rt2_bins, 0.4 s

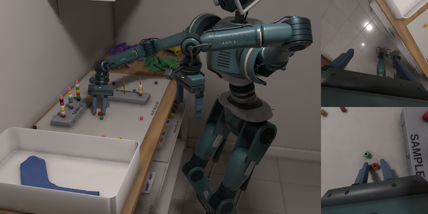R 591 -233 33, 25 43 -87, 87 -50 0, 33. L 428 311 278, 0 0 -100, 0 -100 0, 110. Base. Camera 942 1213 805, -37 -81 -46, -91 41 1

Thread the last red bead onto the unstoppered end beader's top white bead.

0 128 128 125 128 128 128 239 128 128 128 128 128 128 0 128 128 128
